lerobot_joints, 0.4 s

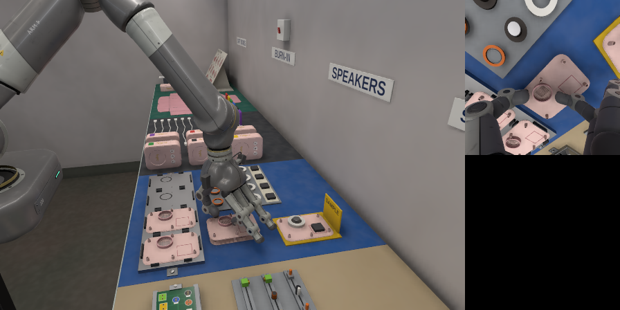R joints -36 42 -41 115 31 43 8, 555 6 823, 3 -4 -100, 62 -78 5, 44, tips 0 -35 158, 30 122 159, 0 32 160, -30 124 157. Torso joints 731. Base. Camera 419 -644 1307, 22 89 -41, 97 -25 -2
{"j1.pos": -36.1, "j2.pos": 42.2, "j3.pos": -41.4, "j4.pos": 114.8, "j5.pos": 31.1, "j6.pos": 43.1, "j7.pos": 8.4, "grip.pos": 29, "thumb_x.pos": 0.0, "thumb_y.pos": -35.1, "thumb_z.pos": 157.7, "index_x.pos": 30.3, "index_y.pos": 122.2, "index_z.pos": 159.3, "middle_x.pos": 0.0, "middle_y.pos": 32.5, "middle_z.pos": 159.8, "ring_x.pos": -30.3, "ring_y.pos": 124.3, "ring_z.pos": 157.2, "t1.pos": 730.9, "forward.pos": 0.0, "left.pos": 0.0, "turn_left.pos": 0.0}

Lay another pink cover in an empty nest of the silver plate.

{"j1.pos": -35.7, "j2.pos": 42.7, "j3.pos": -40.8, "j4.pos": 114.8, "j5.pos": 31.8, "j6.pos": 42.5, "j7.pos": 8.1, "grip.pos": 29, "thumb_x.pos": 0.0, "thumb_y.pos": -35.2, "thumb_z.pos": 157.8, "index_x.pos": 30.3, "index_y.pos": 126.0, "index_z.pos": 155.4, "middle_x.pos": 0.0, "middle_y.pos": 32.5, "middle_z.pos": 159.7, "ring_x.pos": -30.3, "ring_y.pos": 124.2, "ring_z.pos": 157.3, "t1.pos": 730.9, "forward.pos": 0.0, "left.pos": 0.0, "turn_left.pos": 0.0}
